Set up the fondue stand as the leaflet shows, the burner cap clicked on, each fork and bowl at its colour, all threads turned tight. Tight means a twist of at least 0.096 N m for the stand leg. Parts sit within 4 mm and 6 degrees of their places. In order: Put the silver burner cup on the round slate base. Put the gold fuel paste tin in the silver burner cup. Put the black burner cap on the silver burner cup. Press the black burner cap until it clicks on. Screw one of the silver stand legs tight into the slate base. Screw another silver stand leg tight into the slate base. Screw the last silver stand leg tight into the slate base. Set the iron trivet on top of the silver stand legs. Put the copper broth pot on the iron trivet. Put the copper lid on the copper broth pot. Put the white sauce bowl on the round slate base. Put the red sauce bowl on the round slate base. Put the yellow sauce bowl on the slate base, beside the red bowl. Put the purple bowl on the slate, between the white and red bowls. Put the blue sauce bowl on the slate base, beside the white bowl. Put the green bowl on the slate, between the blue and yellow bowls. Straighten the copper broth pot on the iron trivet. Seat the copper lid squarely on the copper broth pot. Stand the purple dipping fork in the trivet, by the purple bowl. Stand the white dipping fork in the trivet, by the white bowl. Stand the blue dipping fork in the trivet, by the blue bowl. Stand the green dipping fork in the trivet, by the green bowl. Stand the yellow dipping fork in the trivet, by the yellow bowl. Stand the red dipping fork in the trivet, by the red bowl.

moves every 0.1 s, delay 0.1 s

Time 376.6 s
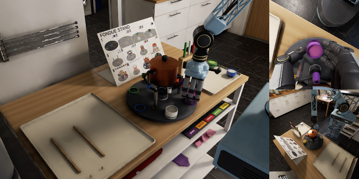C535 R573663480500600497460498408051t500464676i530531678m500538678r470531678e635499465

R500507499m500493499
R500502500t500504499r500501500
Rt500503499i500501500
hold
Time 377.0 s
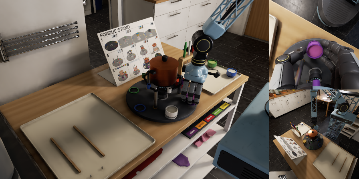C535 R573666479500600498460498408052t500464676i530531678m500539679r470531678e634500466

hold
Rt500504499m500492499
Rt500506499i500499500m500491499r500499500
Rt500507499
hold
Rt500506499
Rt500505499m500492499
R500501500t500503499m500494499
Rt500501500m500498500
Rt500499500m500501500
Ri500501500r500501500
R500500500500501500500t500499500i500502500m500501500r500502500
Rt500499500m500501500
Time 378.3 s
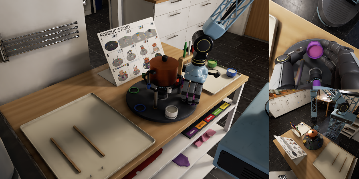C535 R573666480500600498460498408054t500463676i530531678m500540679r470531678e634500466

R500498500t500496500i500504500m500503500r500504500
R500488500t500492500i500509500m500507500r500509500
R503478501500499500500t500490500i500512500m500509499r500512500
R513476505500500500500t500490500i500512500m500509499r500512500
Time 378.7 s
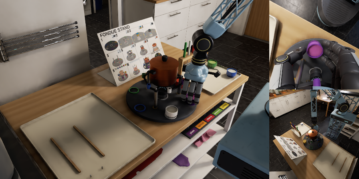C535 R573662480500600498459498409063t500459676i530537678m500544679r470537678e636497463

R525479511500503500500m500505499
R539483517500508500500m500501500e536490478
R549486521500513501500i500502500m500498500
R553490524500520501500m500497500
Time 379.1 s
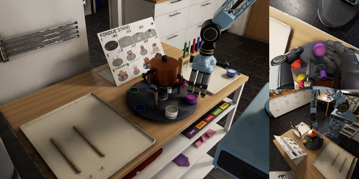C535 R586654485499600498452498412076t500451676i530547678m500550678r470547678e650492453

R553493527500525500500
R551495531500529499500e524500487
R549497534500532499500
R547498537500533500500
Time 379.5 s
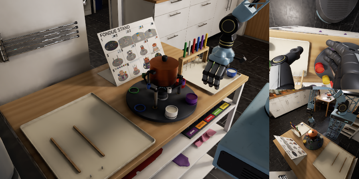C535 R609651497498600498422497438075t500451676i530547678m500548678r470547678e661491447

R543499540500532500500
R540500543500528499500
R537502546500524499500e511517509
R534503549501519500500
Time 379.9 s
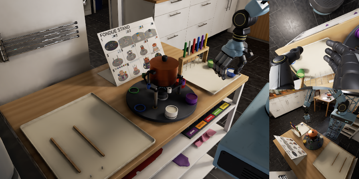C535 R628650515497600499402497479075t500451676i530547678m500548678r470547678e667497448

R531504550501513500500
R528505551501506499500
R524508548
R519511538e506528517
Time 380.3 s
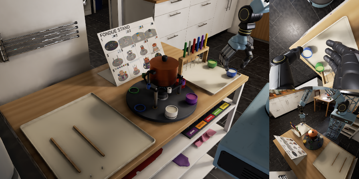C535 R642652537497600499400497496075t500451676i530547678m500548678r470547678e671509456

R512513526e504524514
R505515513
R500516503
R499511499
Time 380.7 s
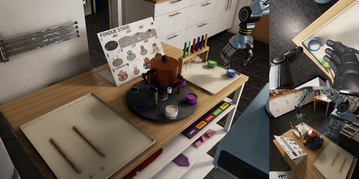C535 R646658546497600499400497495074t500450676i530547678m500548678r470547678e672517461

R500506499
hold
R499500500
hold
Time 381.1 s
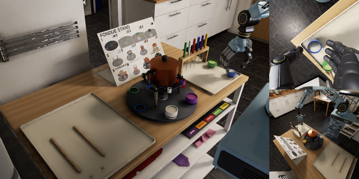C535 R646661546497600500400497495074t500450676i530547678m500548678r470547678e672518461

hold
hold
R499508500
R499516500
R499518500
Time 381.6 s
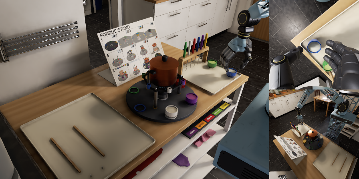C535 R646663546497600500400497495074t500450676i530547678m500548678r470547678e672520462

R500516500
R500511500
R500506500
hold
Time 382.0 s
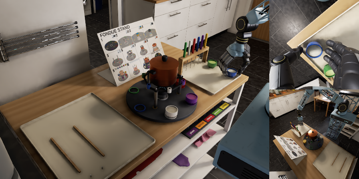C535 R646669546497600500400497495074t500450676i530547678m500548678r470547678e672523464

hold
hold
Rt500502500i500498500m500498500r500498500
R500500500500501500500t500505500i500495500m500495500r500495500
Rt500509500i500491500m500492500r500491500
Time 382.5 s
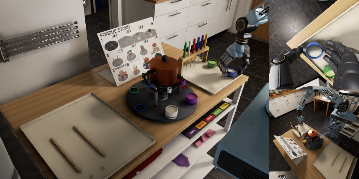C535 R646669546497600500400497495072t500452676i530546678m500547678r470545678e672523464

Rt500511500i500489500m500489500r500489500
Rt500507500i500495500m500494500r500495500
Rt500508499i500496500m500496500r500497500
R500500500500501500500t500501500i500499500m500499500
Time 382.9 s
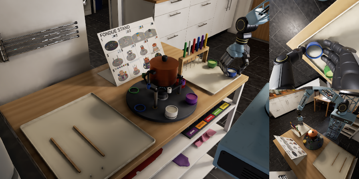C535 R646669546497600500400497496055t500461676i530537678m500538678r470537678e672523464

Ri500496500m500496500r500496500
Rt500510498i500495499m500494499r500495499
R499498499t500520494i500491498m500489498r500491498
R498492498t500527491i500489497m500487497r500489497
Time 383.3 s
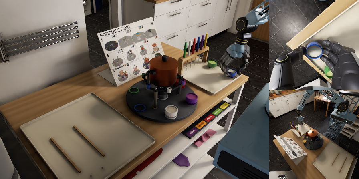C535 R646669546497600500400497497051t500464675i530532677m500539678r470532677e671523464

R496484496t500520494i500493498r500493498
R488475488500501500500t500515496i500495499m500483497r500495499e498479489
R479469479500504500500t500509498i500497500m500484497r500498500
R472465472500506500500t500507499i500499500m500486498r500500501
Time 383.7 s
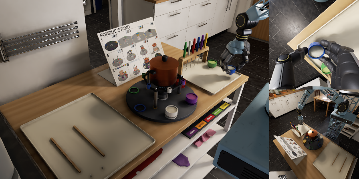C535 R641660541498600501400498499050t500469674i530527676m500542679r470527676e669513460

R466464467499507500500t500505499i500501500m500487498r500502501
R463465465499508500500t500504500i500502501m500488499r500503501
R463467465499508501500t500503500i500504501m500489499e479461479
R461468465499508501500t500502500m500490499r500503501e479464478
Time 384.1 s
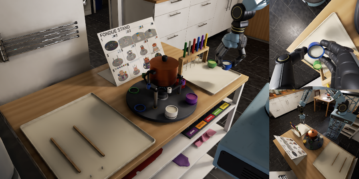C535 R625645527498600501401498511051t500466676i530529677m500541679r470529677e659494451

R461469464499509501500t500502500m500491499e476466478
R459470465499509500500t500502500m500492499r500502501e474467477
R457471466499508500500t500502499i500501500r500502500
R456472466499508501500t500502499
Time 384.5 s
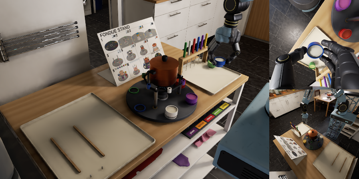C535 R608632512498600502403498524052t500464676i530531677m500540679r470531678e647479441

R455472467499509501500i500502501m500494499
R454473468499509501500t500504499i500500501m500492498
R453475469499509500500t500507499i500499500m500491498r500498500
R452477471499509500500t500508498i500497499m500490498e473482480
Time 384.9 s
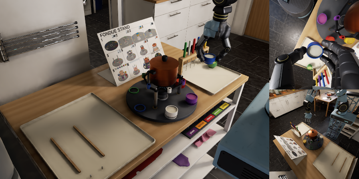C535 R588621498498600502407498537052t500464676i530532678m500538679r470532678e633468430

R450478472499509501500m500491498
R449480473499509501500i500499500m500492499
R447481474499509501500t500506499
R446483475499509500500t500505499i500501500
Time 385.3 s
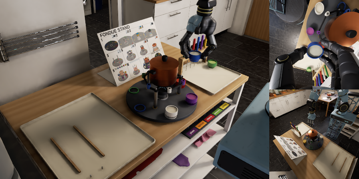C535 R566612486498600502413497549052t500465676i530530677m500539679r470530678e620462422

R446486476499510500500m500492498r500501500e475496493
R444490478499510501500t500504499i500501500e477499499
R444493479500509501500e477502504
R445499480500509501500m500491498e478505511
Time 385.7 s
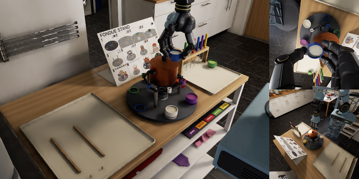C535 R541607476499600502421498562052t500464676i530531677m500539678r470531678e609461421

R447504481499509501500t500506499i500499500r500499500
R451513485499508501500t500507499m500490498
R455522486500507501500
R461532487500506501500
